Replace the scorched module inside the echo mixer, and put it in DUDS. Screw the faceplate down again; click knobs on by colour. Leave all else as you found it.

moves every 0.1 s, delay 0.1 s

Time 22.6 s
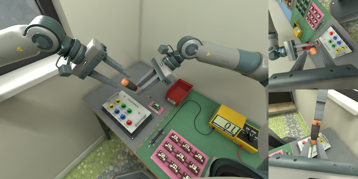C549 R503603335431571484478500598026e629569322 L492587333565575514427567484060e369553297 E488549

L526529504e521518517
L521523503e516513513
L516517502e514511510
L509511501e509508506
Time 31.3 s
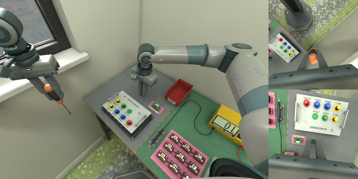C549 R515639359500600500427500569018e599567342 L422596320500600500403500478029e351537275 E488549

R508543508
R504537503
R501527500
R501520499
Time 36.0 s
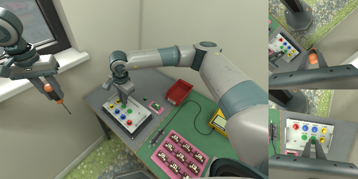C549 R487634343500600501427500569018e571566349 L423596320500600500402500478029e352537275 E488549

R531496534
R539503543
R545507549
R545511548
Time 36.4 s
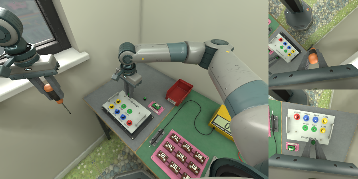C549 R497634356500600500427500569018e582565348 L423596320500600500403500478029e352537275 E488549

R541516545
R532525535
R522538523
R512544512
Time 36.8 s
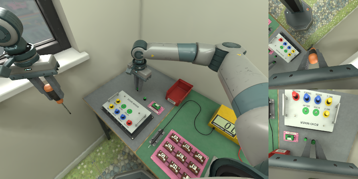C549 R508642369500600500427500569018e590568345 L423596320500600500403500478029e351537275 E488549

R506541505
R502532501
R501524499
R501516499
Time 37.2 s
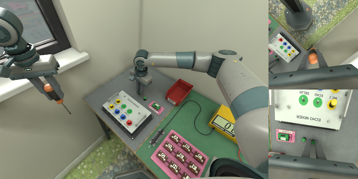C549 R510654370500600500427500569018e590574344 L423596320500600500403500478029e352537275 E488549

hold
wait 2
R500499499
hold
R500499499500500500516
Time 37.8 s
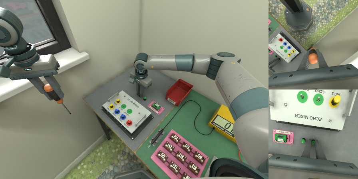C549 R510656370500600500427500569018e590575344 L423596320500600500403500478029e352537275 E488549

hold
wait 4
R501498499
R501491499
R500481499
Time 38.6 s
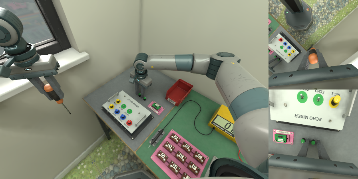C549 R510656370500600500427500569034e590575344 L423596320500600500402500478029e352537275 E488549

R499464499
R497453497
R488453491
R476463483e481480509
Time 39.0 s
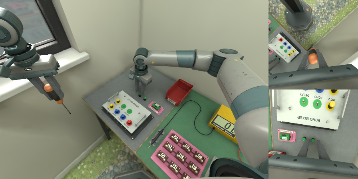C549 R509645370500600501427500569034e590569345 L423596320500600500403500478029e352537275 E488549

R460477474
R448488468
R440495464
R439498463
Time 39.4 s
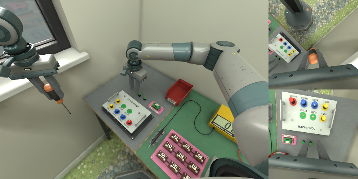C549 R496637362500600500427500569034e578566348 L423596320500600500403500478029e352537275 E488549

R446505466
R457512472
R473518481
R486521490
